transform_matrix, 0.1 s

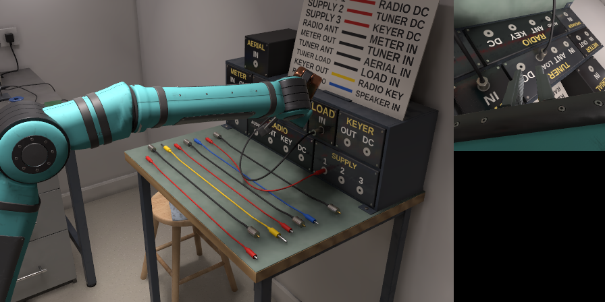R 969 -96 194, 66 53 -53, -34 85 41, 21. Camera 15 -841 688, 62 64 -45, 72 -70 -1
matrix: -0.665 -0.343 0.663 0.969 0.089 0.845 0.527 -0.096 -0.742 0.409 -0.532 0.194; gripper: 0.021

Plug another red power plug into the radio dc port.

matrix: -0.621 -0.535 0.573 0.970 -0.100 0.779 0.619 -0.037 -0.778 0.327 -0.537 0.191
